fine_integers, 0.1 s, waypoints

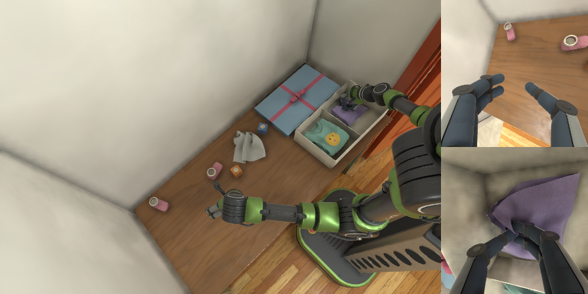R 444 -324 44, 24 1 -97, -97 -5 -24, 0, tips 0 -5 144, 12 5 146, -12 4 146. L 446 500 252, 41 43 -80, 14 -90 -41, 34, tips 0 26 146, 12 -25 147, -12 -25 147. Base. Camera 155 529 1257, 42 -18 -89, -65 -75 -15
44413,-32396,4382,-21443,20403,-2542,0,0,-535,14434,1152,471,14591,-1151,356,14554,44588,50049,25205,-26220,-625,-6117,3416,0,2642,14552,1151,-2490,14664,-1151,-2478,14664,0,0,0

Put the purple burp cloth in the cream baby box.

44509,-32364,4133,-21470,20438,-2507,0,0,1601,13168,1151,-1111,13815,-1151,-1213,13727,44591,50135,25157,-26228,-627,-6116,3405,0,2618,14547,1152,-2479,14657,-1151,-2570,14686,6,-2,1
